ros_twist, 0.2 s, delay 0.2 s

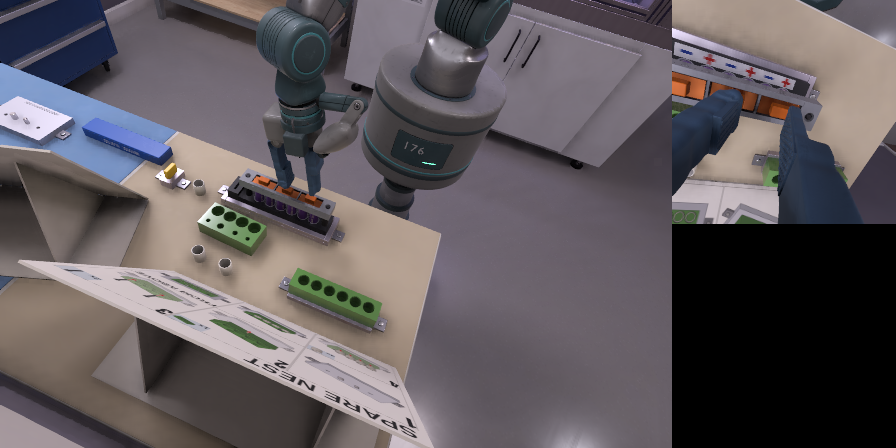R 504 -206 122, 2 20 -98, 5 98 20, 38. Base. Camera 950 -111 605, -61 -5 -79, -26 95 14

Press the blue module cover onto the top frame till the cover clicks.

twist: {linear: {x: -0.042, y: -0.213, z: 0.007}, angular: {x: -0.11, y: -0.07, z: 0.74}}
gripper: {position: 0.056}
cmd_vel: {linear: {x: 0.000, y: 0.000}, angular: {z: 0.00}}
